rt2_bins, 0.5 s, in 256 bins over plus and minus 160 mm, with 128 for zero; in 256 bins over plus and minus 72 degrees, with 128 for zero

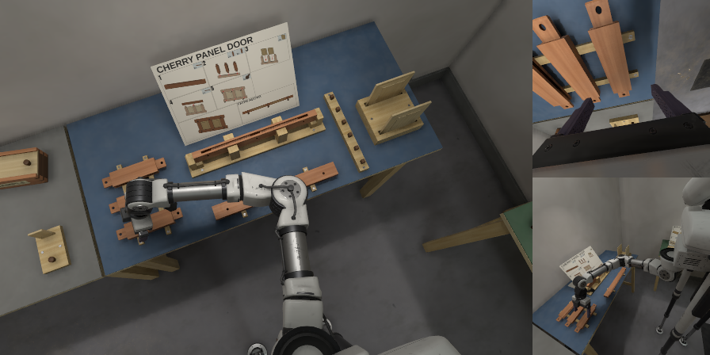R 701 313 111, -1 35 -94, -100 -1 1, 101. Base. Camera 390 23 1228, 26 -10 -96, -35 -94 0

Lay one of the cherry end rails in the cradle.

0 128 128 122 128 128 128 79 128 128 128
